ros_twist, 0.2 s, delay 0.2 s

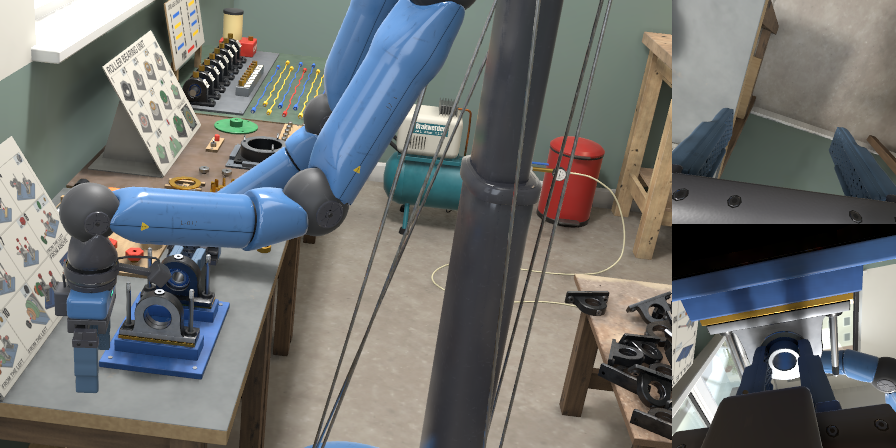R 436 8 77, 17 99 0, -99 17 0, 29. L 530 395 133, 0 0 -100, 0 100 0, 94. Base. Camera 353 1442 832, -12 -90 -41, -99 9 9

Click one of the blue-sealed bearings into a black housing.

right_twist: {linear: {x: -0.004, y: -0.045, z: 0.000}, angular: {x: 0.00, y: 0.00, z: 0.00}}
right_gripper: {position: 0.000}
left_twist: {linear: {x: 0.000, y: 0.000, z: 0.000}, angular: {x: 0.00, y: 0.00, z: 0.00}}
left_gripper: {position: 0.094}
cmd_vel: {linear: {x: 0.001, y: 0.004}, angular: {z: 0.01}}
